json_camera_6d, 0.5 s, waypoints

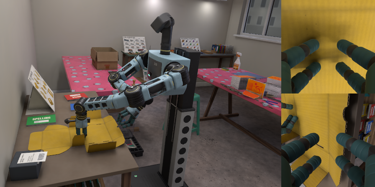R -119 184 1398, -71 70 -1, 61 62 49, 21, tips 18 -19 131, 19 18 131, -19 19 131, -19 -18 131. L -355 243 1348, -16 82 55, -32 -57 75, 23, tips 19 19 131, 19 -20 131, -19 -19 131, -19 19 131. Base. Camera 729, 6 -94 -34
{"right": {"position": [-0.119, 0.184, 1.398], "rotation": [-0.352, -0.338, 0.873, 0.610, 0.624, 0.488], "gripper": 0.021, "thumb": [0.018, -0.019, 0.131], "index": [0.019, 0.018, 0.131], "middle": [-0.019, 0.019, 0.131], "ring": [-0.019, -0.018, 0.131]}, "left": {"position": [-0.355, 0.243, 1.348], "rotation": [-0.933, 0.053, -0.356, -0.320, -0.572, 0.755], "gripper": 0.023, "thumb": [0.019, 0.019, 0.131], "index": [0.019, -0.020, 0.131], "middle": [-0.019, -0.019, 0.131], "ring": [-0.019, 0.019, 0.131]}, "base": [0.000, 0.000, 0.000]}

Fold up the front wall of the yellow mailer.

{"right": {"position": [-0.117, 0.220, 1.413], "rotation": [-0.350, -0.344, 0.872, 0.572, 0.659, 0.489], "gripper": 0.022, "thumb": [0.018, -0.019, 0.132], "index": [0.019, 0.019, 0.131], "middle": [-0.019, 0.019, 0.131], "ring": [-0.019, -0.019, 0.131]}, "left": {"position": [-0.354, 0.256, 1.351], "rotation": [-0.934, 0.063, -0.352, -0.320, -0.581, 0.748], "gripper": 0.033, "thumb": [0.019, 0.019, 0.130], "index": [0.019, -0.029, 0.134], "middle": [-0.019, -0.040, 0.134], "ring": [-0.019, 0.019, 0.131]}, "base": [0.000, 0.000, 0.000]}
